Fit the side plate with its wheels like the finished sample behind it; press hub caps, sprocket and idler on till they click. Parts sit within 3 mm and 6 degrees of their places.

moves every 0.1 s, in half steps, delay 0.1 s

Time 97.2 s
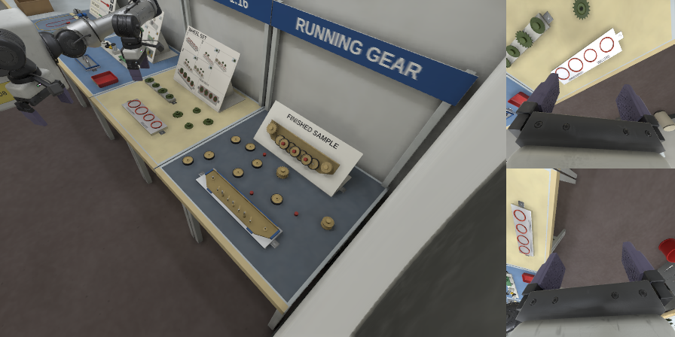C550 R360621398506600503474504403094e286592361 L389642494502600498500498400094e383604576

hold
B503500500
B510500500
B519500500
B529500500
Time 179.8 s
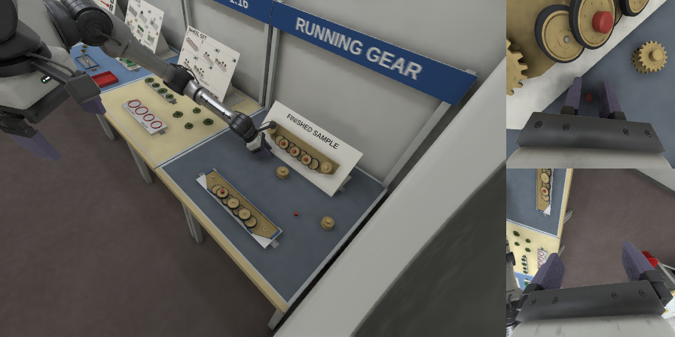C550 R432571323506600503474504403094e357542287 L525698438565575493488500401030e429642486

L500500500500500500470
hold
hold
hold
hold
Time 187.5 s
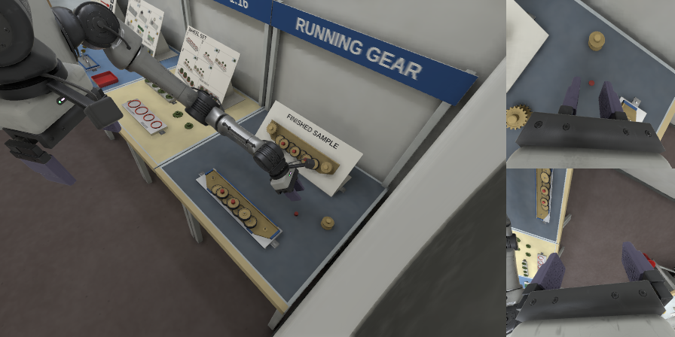C550 R444570311506600503474504403094e367542276 L548676367562575476463500407033e460642439

B515500500
hold
hold
hold
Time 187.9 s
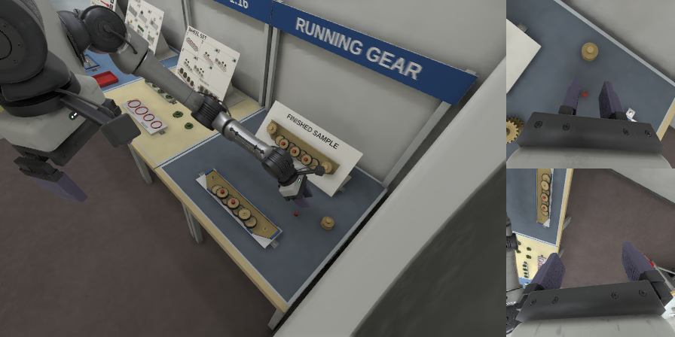C550 R448571307506600503474505403094e374542270 L552677364561575476463500407033e466642432

hold
hold
hold
hold
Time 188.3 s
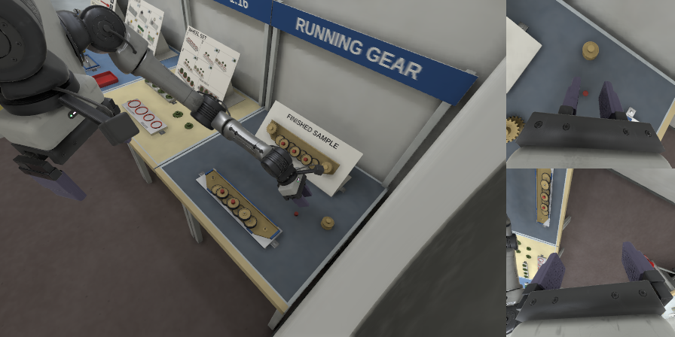C550 R448571307506600503474504403094e373542270 L552676364561575476463500407033e466642433

hold
hold
L500502500
L500510500500502500500
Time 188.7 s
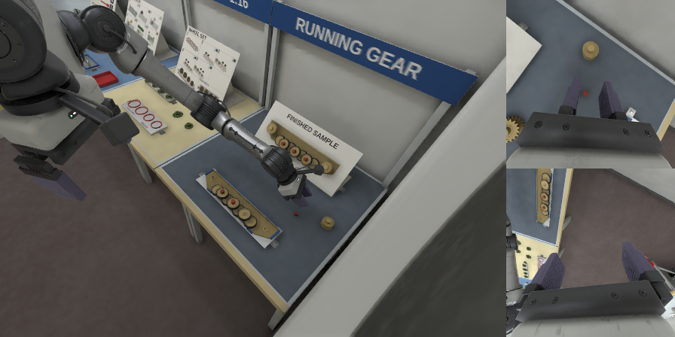C550 R448571307506600503474504403094e373542270 L552676364561575476463500407033e466642433

L498540501499508498500
L497568500499512498500
L496568501499508498500
L499546498499504498500
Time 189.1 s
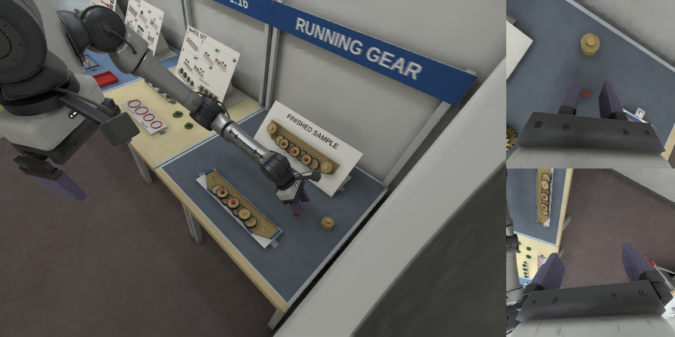C550 R448571307506600503474504403094e373542270 L552686364560575472458500409033e465642432

L500520500
L501504502
hold
hold
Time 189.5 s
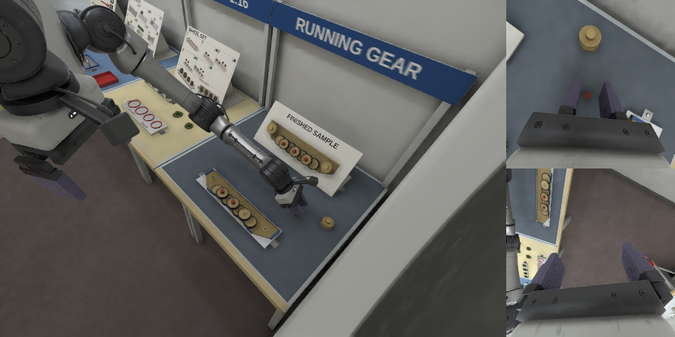C550 R448571307506600503474504403094e373542270 L552690364561574471457500410033e464643431

L500512500500500500497
L502524499
L502530499
L500528500
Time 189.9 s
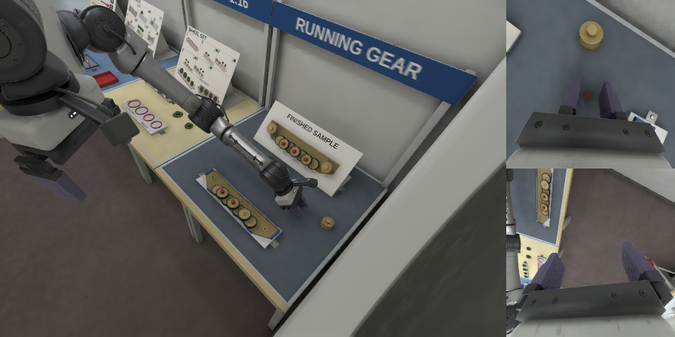C550 R448571307506600503474504403094e373542270 L552694364561574471457500410033e464644430

L500522500
L499514498
L500506500
hold
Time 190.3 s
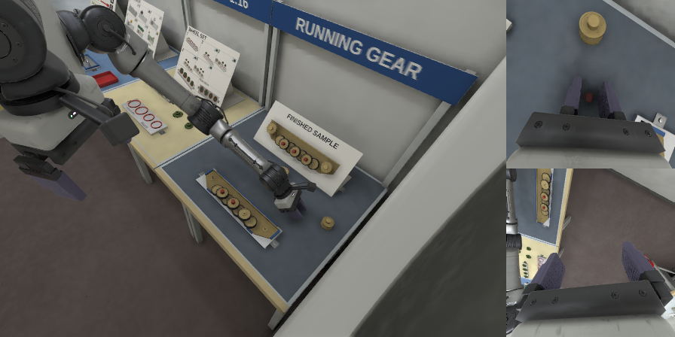C550 R448571307506600503474504403094e373542270 L552698363560574471457500410030e463644428

hold
L500500500500500500470
hold
hold
hold
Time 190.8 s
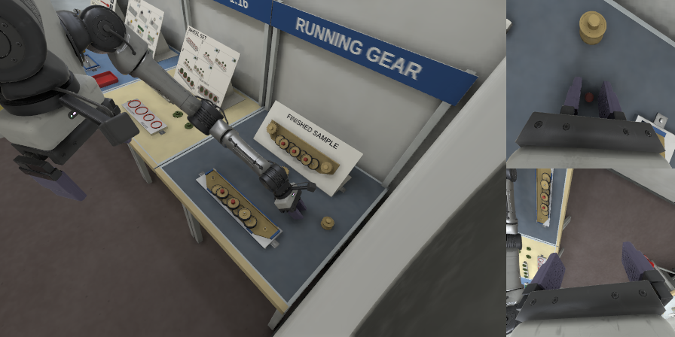C550 R448571307506600503474504403094e373542270 L552698364561574471457500410026e463644428

hold
hold
hold
hold
L492484499e492506506
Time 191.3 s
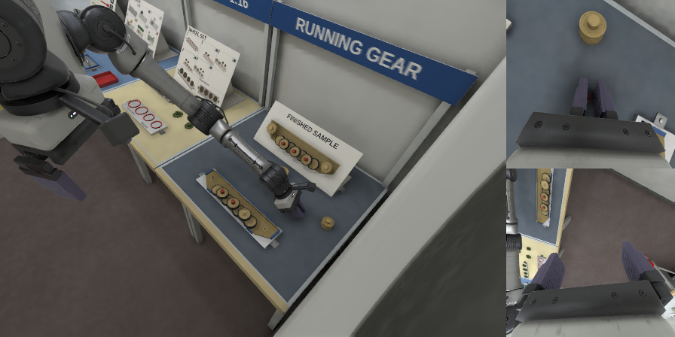C550 R448571307506600503474504403094e373542270 L552698364561574471457500410014e463644428

L479468496500502500500
L447464494500506500500
L418466491500510500500
L398472487500514500500
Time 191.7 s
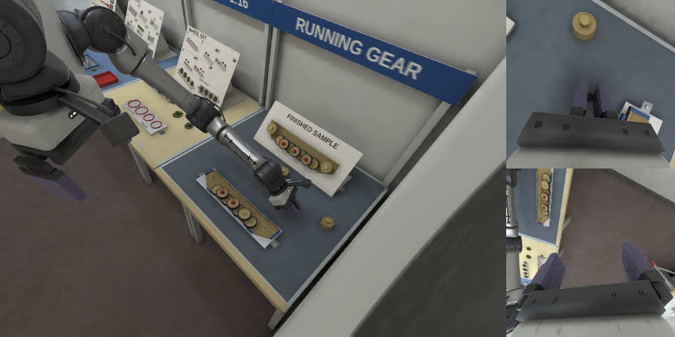C550 R448571307506600503474505403094e373542270 L544691363560574469455500411014e461646433

L394476483500518500500e460518550
L394476483501518502500e461516544
L395476484501516502500e464512539
L399480486500514500500e466510535
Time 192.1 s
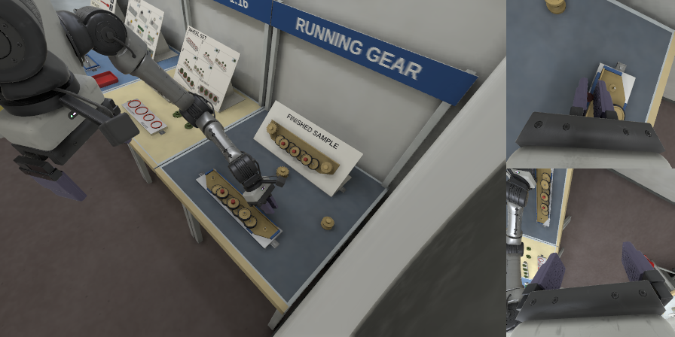C550 R448571307506600503474505403094e373542270 L522686359556574463444500417014e453649444

L408488487500512500500e467512526
L433500490498508501500e473510514
L461510493e481508505
L485508497500502500500e490504500
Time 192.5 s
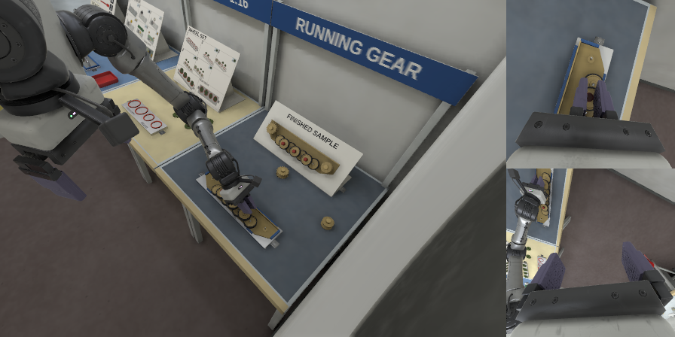C550 R447571307506600503474505403094e373542270 L505684357553574459438500421014e446652450

hold
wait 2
L500502500
L500506500
L500508500
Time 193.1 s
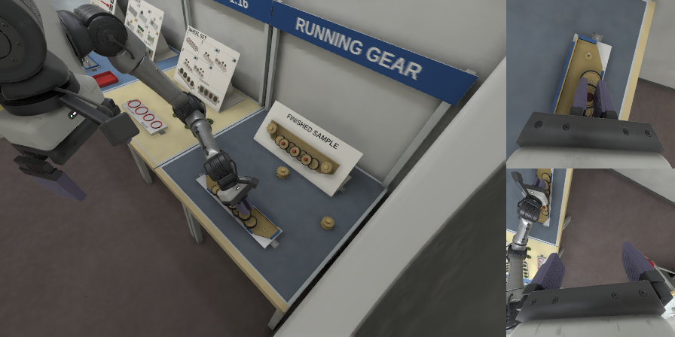C550 R448571307506600503474504403094e373542270 L504685357553574458438500422014e445652450

L500510500
L500510500
L500510500
L500510500
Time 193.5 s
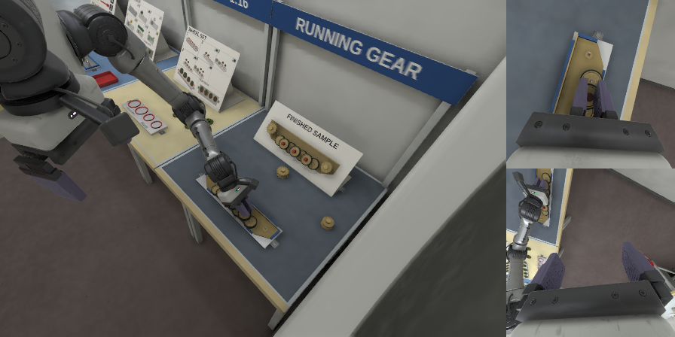C550 R448571307506600503474504403094e373542270 L504687357553574458438500422014e444652450

L500512500
L500512500
L500516500
L500518500
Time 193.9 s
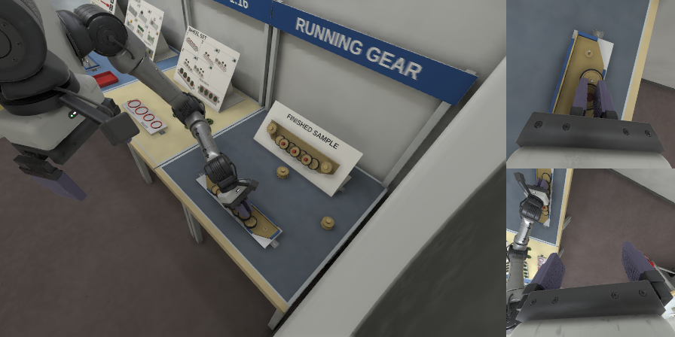C550 R448571307506600503474504403094e373542270 L504688357553574458438500422014e444652450

L500500500500500500500
hold
hold
hold
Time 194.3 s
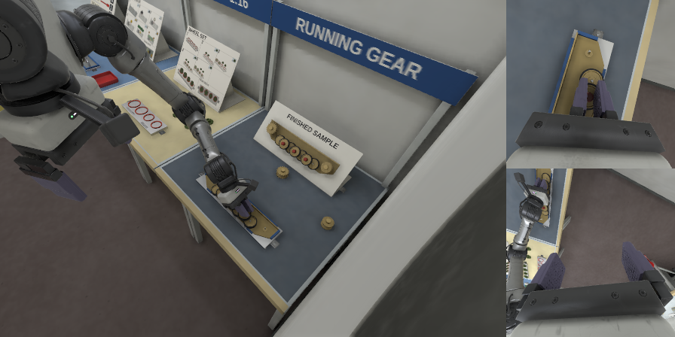C550 R448571307506600503474504403094e373542270 L504688357553574458438500422014e444652450

hold
hold
L500500500500500500511
hold
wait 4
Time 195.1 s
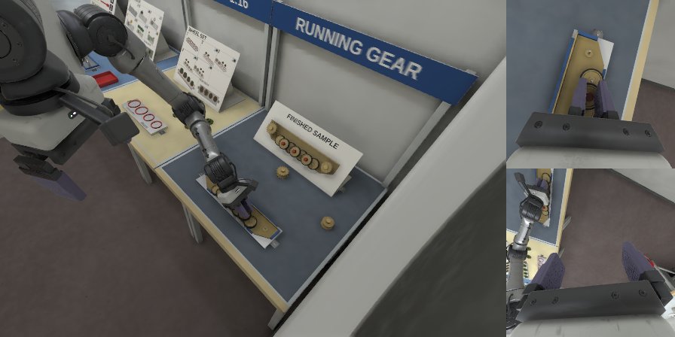C550 R448571307506600503474504403094e373542270 L504688357553574458438500422021e444652450

hold
hold
L501484502501498502500
L505468509
L517468537500492500500
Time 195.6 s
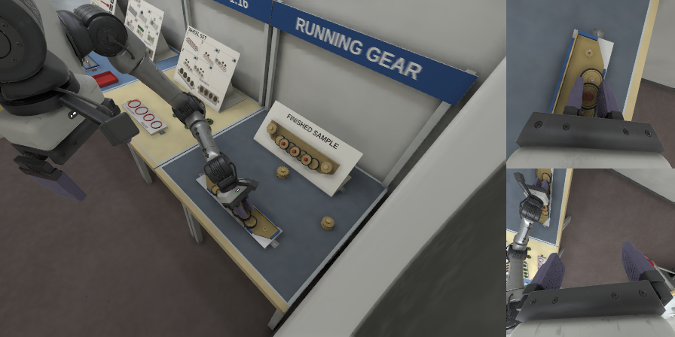C550 R447571307506600503474504403094e373542270 L504687357553574459438500421025e444652450

L529480569500486500503e498484545
L542492587500480500500e493482546
L553500588501476502509e497482541
L562504584501474502500e502482532
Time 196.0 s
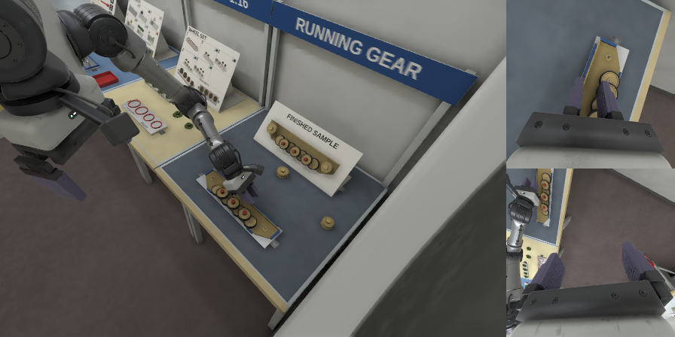C550 R447571307506600503474505403094e373542270 L509682370556574464446500416025e445649458

L566504583500474500509e504484525
L566502583500474500500e506486521
L566502583501474502505e508486517
L567502580501474502500e510486512
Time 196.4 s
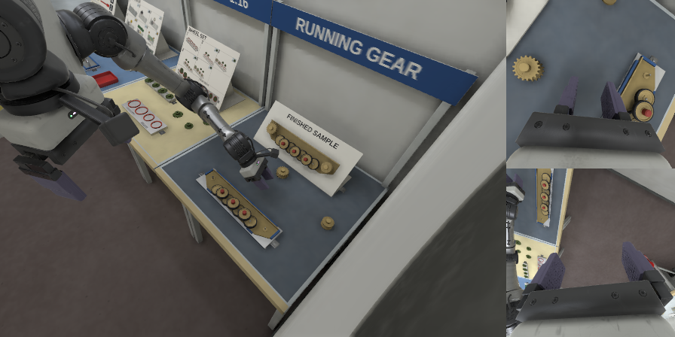C550 R448571307506600503474505403094e373542270 L523683388561575475463500407040e446645464

L565502578502476499500e512486511
L561504577502480499500e513486510
L554506567500484500500e513486507
L540508547500490500500e511490504
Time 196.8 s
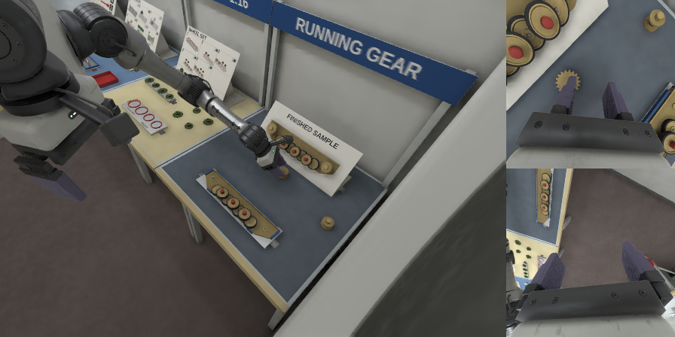C550 R448571307506600503474505403094e373542270 L537683405564575487479500402045e448642467

L525510528e508494501
L510508512
hold
hold
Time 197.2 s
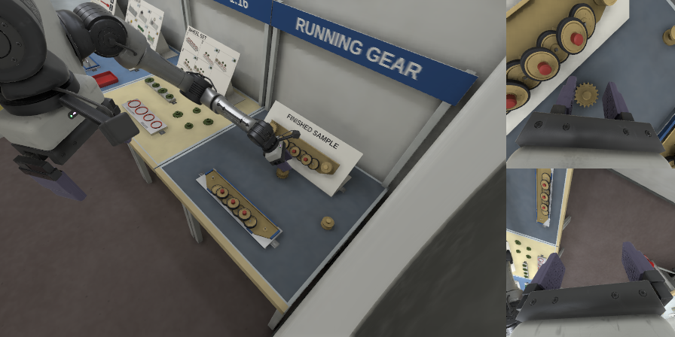C550 R448571307506600503474504403094e373541270 L543685412565575489484500401045e450640468

L500500500
L500502500500498500487
L501512502
L500524500
L500530500
L500530500
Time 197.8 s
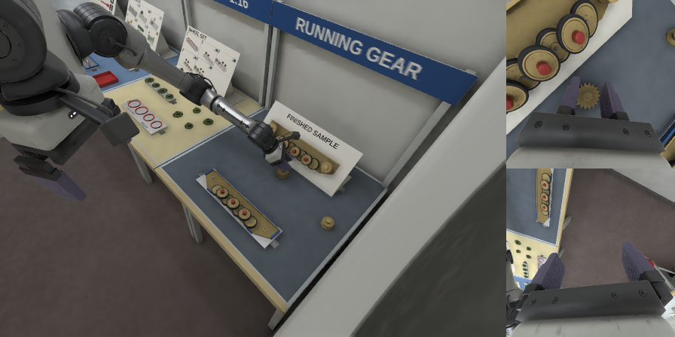C550 R448571307506600503474504403094e373542270 L543688412565575490485500401032e449641467

L498522501
L498514501
hold
hold
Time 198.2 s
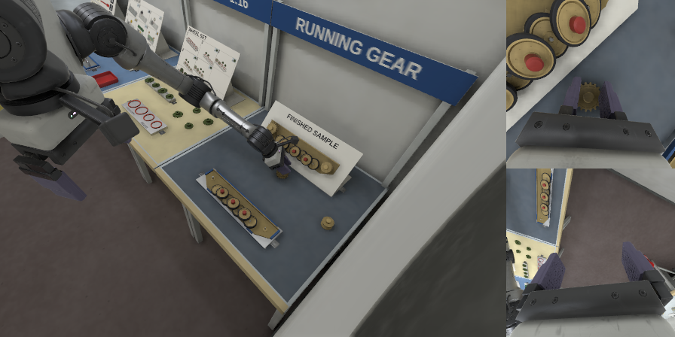C550 R448571307506600503474504403094e373542270 L543693412565575490485500401032e449642465

L500500500501502502468
hold
L500500500500500500500
hold
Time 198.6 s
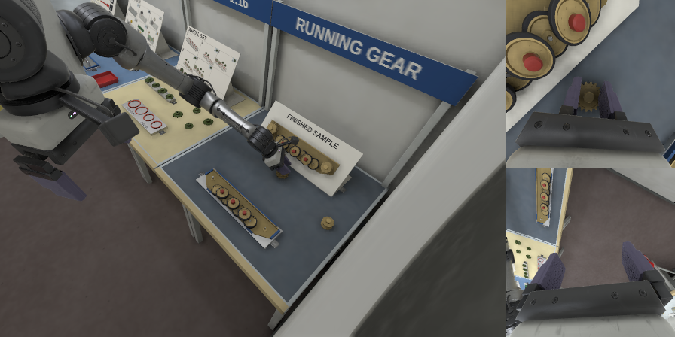C550 R448571307506600503474504403094e373542270 L543693412564576490484501401027e449642465

L500500500
hold
hold
hold
L488488492
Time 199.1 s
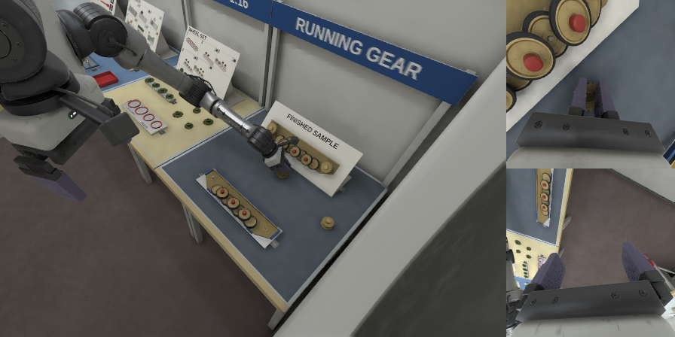C550 R448571307506600503474504403094e373542270 L543693412565576490484500401016e449642465

L472476484e485506507
L443472479500504500500e469508519
L417476477500508500500e457506532
L401482479500510500500e449504538
